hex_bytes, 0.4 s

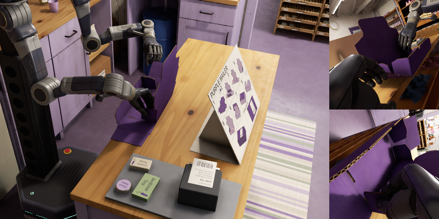R -40 864 1168, 51 86 -10, 18 0 98, 0, tips 16 39 124, 21 52 126, 4 50 125, -12 48 121, -28 49 110. L -42 845 1550, -3 75 -66, -34 61 72, 42, tips 15 -18 124, 21 -76 125, 4 -75 125, -12 -76 122, -27 -78 109. Base. Camera 1810, 2 59 81, 100 -4 0

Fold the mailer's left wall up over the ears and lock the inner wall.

8007FB801800800800FFF8008008008008008008008008008008008008008008007F381C8A981D7FC7EF8FF800800800800800800800800800800800800800800800800800800
